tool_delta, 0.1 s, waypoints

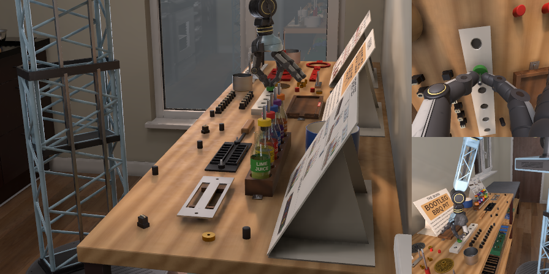R 228 481 2249, 9 99 -4, 91 -10 -40, 2, tips 0 -14 175, 30 120 161, 0 11 177, -30 121 160. Base. Camera 546, -1 30 96, 100 3 0

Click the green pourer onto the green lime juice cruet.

R476507471500500500498t500530483i500490508m500458472r500490508
